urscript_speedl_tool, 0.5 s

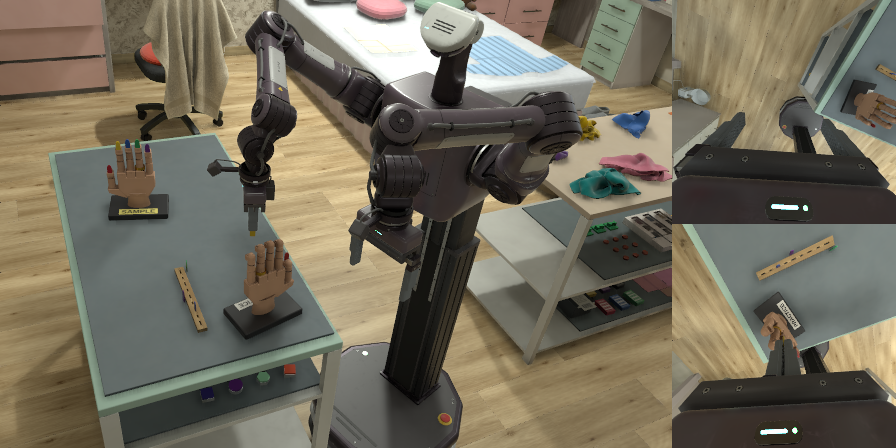R -106 858 1151, -1 100 0, -14 0 99, 1. L 149 712 836, 0 100 0, -70 0 72, 110. Base. Camera 1978, 6 59 81, 99 -10 0

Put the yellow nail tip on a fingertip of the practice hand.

speedl(in_tool([-0.110, 0.025, 0.040, 0.01, 0.00, -0.96]), a=5) # right
rq_move(254) # right
speedl(in_tool([0.001, 0.000, 0.000, 0.00, 0.00, 0.00]), a=5) # left
rq_move(0) # left
set_base([0.000, 0.000, 0.000])
